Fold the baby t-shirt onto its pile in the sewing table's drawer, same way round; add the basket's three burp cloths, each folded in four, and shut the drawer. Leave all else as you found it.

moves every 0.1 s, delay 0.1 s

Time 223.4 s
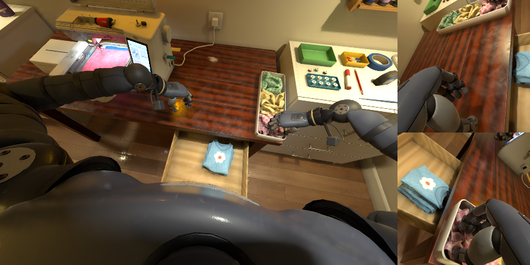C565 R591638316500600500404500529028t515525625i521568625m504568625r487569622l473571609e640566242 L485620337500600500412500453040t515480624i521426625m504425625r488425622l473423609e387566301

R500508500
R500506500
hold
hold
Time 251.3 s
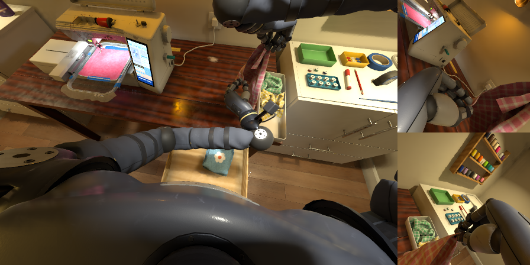C565 R553563353533592520579461548000t515549623i523556627m504545624r488547621l473549609e589510300 L543593345537510592593500463000t515461625i521448626m504448625r488444622l472443609e474611296

Lt500495500i500505499m500505500r500505500l501506500
Lt500493500r500505500l500506500
Lt500492499r500505500
Lt502483493i499508497m501506497
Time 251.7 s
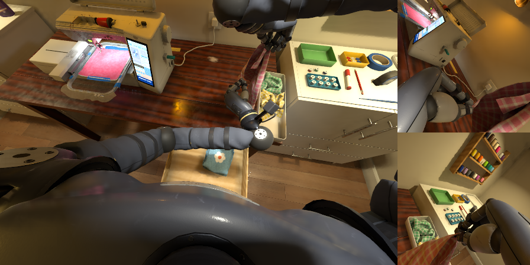C565 R553563353533592520579461548000t515549623i523556627m504545624r488547621l473549609e589510300 L543593345537510592593500463000t514460626i521451625m504451626r488450622l472450610e474611296

Lt504467485i498517492m501510494
Lt506458477i497522488m501513492
Lt507460479m502512493
hold
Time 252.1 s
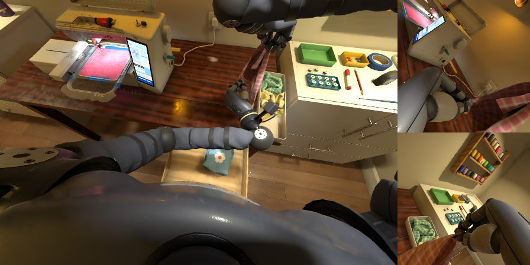C565 R553563353533592520579461548000t515549623i523556627m504545624r488547621l473549609e589510300 L542593345537510592593500463000t513454624i521451625m504451626r488453622l472451610e474611296

hold
Lt507467481i497522489
hold
hold
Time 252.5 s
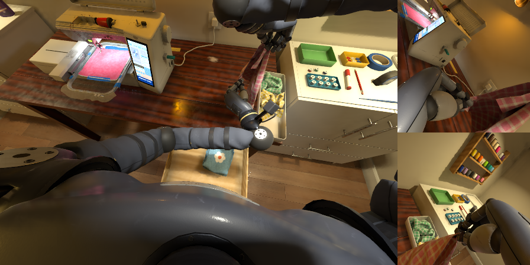C565 R553563353533592520579461548000t515549623i523556627m504545624r488547621l473549609e589510300 L543593345537510592593500463000t512448622i522451625m502451626r488453622l472451610e474611296

Lt507470482
hold
hold
R500500500500498500500 L499499500500501501500
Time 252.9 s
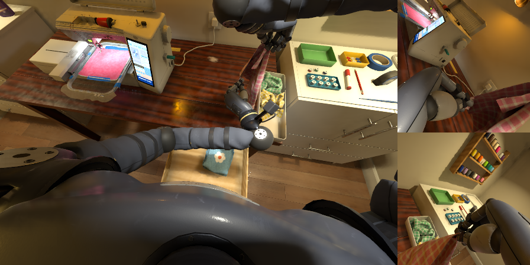C565 R553563353533592520579461548000t515549623i523556627m504545624r488547621l473549609e589510300 L543593345537510592593500463000t513447622i522452625m502451626r488453622l472451610e474611296

R500500500500497500500e501493496 L498499501500502503500
R500500499500495500500e502491494 L496498501500503506500
R499499499500493500500e506496495 L495496501499504508500
R500500499501491499500 L494496503499505509500
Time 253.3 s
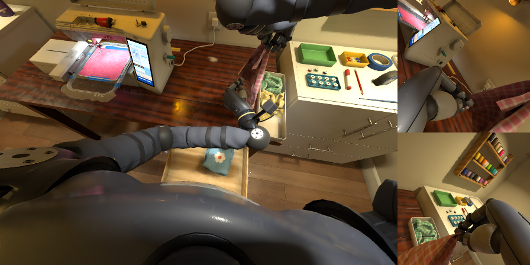C565 R553563353532592522576461553000t515549623i523556627m504545624r488547621l473549609e590508299 L541592345539513591591506460000t513446621i522452625m502451626r488453622l472451610e471611297

R501501499501489499500 L494495503500507511500e483501505
R501501499500488500500 L493495503500507512500e482505500
R500500499500488500500 L492495503499507511500e484507497
R500500499501489500500 L493495503499507511500e484506497
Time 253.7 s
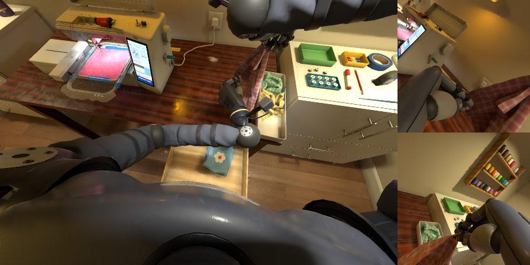C565 R553563353529592528565460564000t515549623i523556627m504545624r488547621l473549609e595508296 L539590346546521586584520451000t513445621i522452625m502452626r488453622l472451610e465611299

R500500499501489500500 L494494503500507512500e484501502
R501500499501488500500 L494494503500507512500
R501501499501488499500 L494494503500506511500t507473484
R501501499501489499500 L494494503500506511500
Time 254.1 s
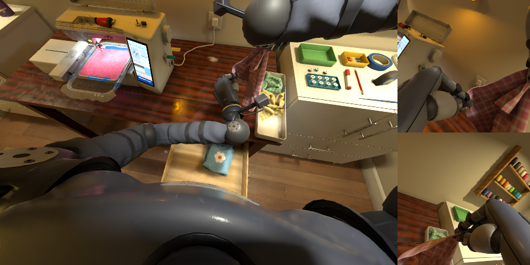C565 R553563353523591534553459574000t514549623i523555627m504545624r488547621l473549609e601508292 L536588347550531581574534442000t512445621i522452625m502452626r488453622l472451610e457612300

R501501500501489500500 L494494503500507512500
R501501500500489500500 L494494504500507512500
R500501499500488500500e514501488 L494494503499507511500
R500500499501488500500 L494494503499507512500e485488513
